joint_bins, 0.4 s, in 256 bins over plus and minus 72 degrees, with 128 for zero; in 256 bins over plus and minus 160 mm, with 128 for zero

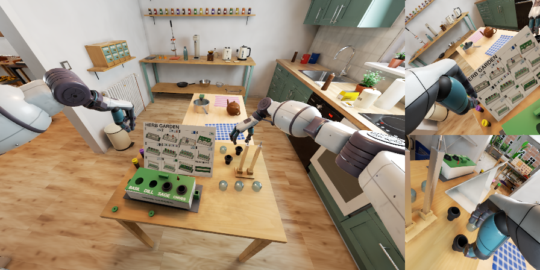R joints 91 30 -86 54 120 -75 -86, 816 -155 128, -1 1 -100, -21 98 1, 56, tips 22 20 153, 34 96 155, 9 97 154. L joints 54 78 -30 122 70 -70 27, 603 396 343, 0 1 -100, -98 20 0, 0, tips 20 -49 152, 26 -65 155, 9 -54 86. Torso joints 529. Base. Camera 162 10 713, 75 9 -65, 12 -99 0

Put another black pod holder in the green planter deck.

125 126 128 124 127 129 125 119 128 128 128 128 128 128 128 128 128 128 128 128 128 128 128 128 1 128 128 128 128 128 128 128 128 128 129 128 128 128
